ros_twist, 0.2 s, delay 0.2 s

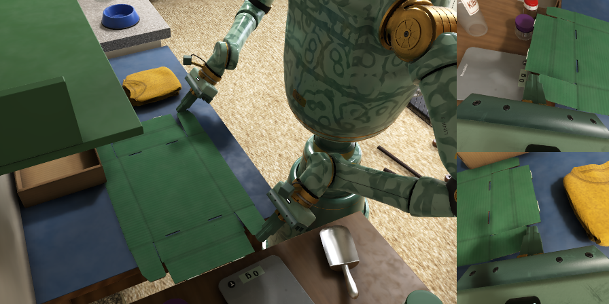R 384 -264 25, 71 -1 -70, -1 -100 1, 0. L 387 255 22, 72 1 -69, 0 -100 -1, 0. Base. Camera 726 806 879, -31 -66 -68, -90 43 -1

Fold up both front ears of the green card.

right_twist: {linear: {x: -0.001, y: 0.069, z: 0.113}, angular: {x: 0.00, y: 0.00, z: 0.00}}
right_gripper: {position: 0.000}
left_twist: {linear: {x: 0.000, y: -0.068, z: 0.112}, angular: {x: 0.00, y: 0.00, z: 0.00}}
left_gripper: {position: 0.000}
cmd_vel: {linear: {x: 0.000, y: 0.000}, angular: {z: 0.00}}
